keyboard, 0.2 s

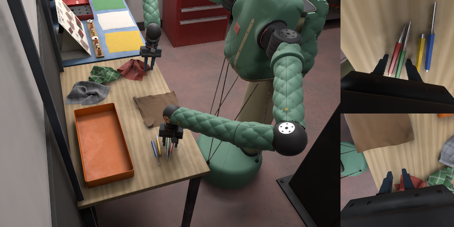R -69 1028 1348, -11 97 -22, -94 -17 -30, 26. L 58 1148 904, 0 100 0, -100 0 10, 48. Base. Camera 2011, 4 72 70, 100 -5 0

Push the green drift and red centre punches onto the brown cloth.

L> x40
